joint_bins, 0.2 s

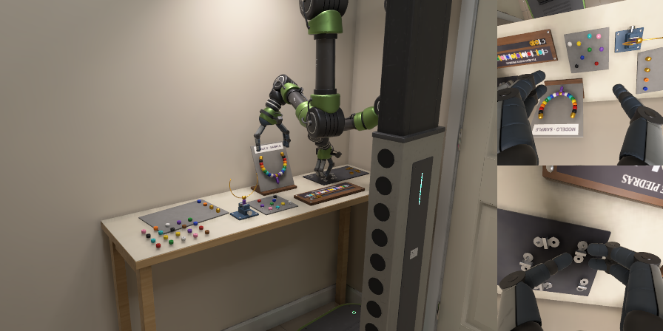R joints -16 -2 74 -39 -81 -77, 406 -197 826, -6 1 -100, -19 98 2, 20, tips 0 -19 129, 12 18 130, -12 18 131. L joints -21 -12 121 -38 -107 -101, 369 168 1044, -4 -6 -100, 33 94 -7, 100, tips 0 59 146, 12 -58 147, -12 -58 147. Torso joints 828. Base. Camera -921 1343 1487, 74 -61 -29, -63 -77 -1

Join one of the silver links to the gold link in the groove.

127 130 120 127 132 132 42 128 128 128 128 128 128 128 128 128 128 128 128 128 128 128 203 128 128 128 128 128 128 128 128 128 128 128 128 128
